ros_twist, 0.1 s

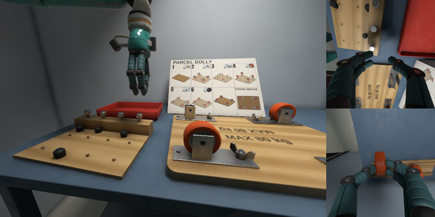R 380 -650 102, 0 -2 -100, 100 -1 0, 19, tips 0 -18 145, 12 18 147, -12 18 147. L 509 115 134, 0 1 -100, 100 1 0, 34, tips 0 26 146, 12 -25 147, -12 -25 147. Base. Camera 191 12 158, 96 12 -25, 13 -99 0

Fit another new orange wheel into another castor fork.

right_twist: {linear: {x: -0.003, y: 0.219, z: 0.049}, angular: {x: -0.06, y: 0.00, z: 0.00}}
right_gripper: {position: 0.004}
right_thumb: {thumb_x: 0.000, thumb_y: 0.000, thumb_z: 0.000}
right_index: {index_x: 0.000, index_y: 0.000, index_z: 0.000}
right_middle: {middle_x: 0.000, middle_y: 0.000, middle_z: 0.000}
left_twist: {linear: {x: 0.000, y: 0.000, z: 0.000}, angular: {x: 0.00, y: 0.00, z: 0.00}}
left_gripper: {position: 0.034}
left_thumb: {thumb_x: 0.000, thumb_y: 0.000, thumb_z: 0.000}
left_index: {index_x: 0.000, index_y: 0.000, index_z: 0.000}
left_middle: {middle_x: 0.000, middle_y: 0.000, middle_z: 0.000}
cmd_vel: {linear: {x: 0.000, y: 0.000}, angular: {z: 0.00}}
